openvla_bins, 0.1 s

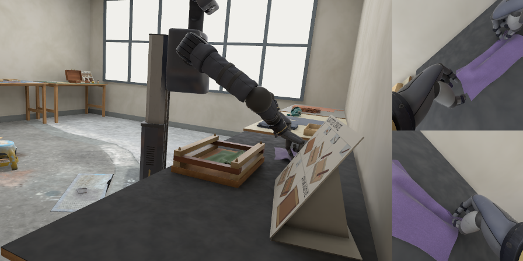R 462 127 1340, 6 99 15, 98 -3 -19, 0, tips 15 38 123, 20 53 124, 7 45 63, -10 43 56, -22 41 51. L 463 31 1560, -9 98 19, -90 -16 39, 22, tips 15 -21 124, 15 -73 126, 6 -44 74, -10 -41 66, -22 -39 60. Base. Camera 1160, 8 -98 -19

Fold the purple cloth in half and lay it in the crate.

128 128 128 128 128 128 0 128 128 128 128 128 128 128 128 128 128 128 128 128 128 128 129 128 127 127 128 128 59 128 128 128 128 128 128 128 128 128 128 128 128 128 128 128 128 128 128
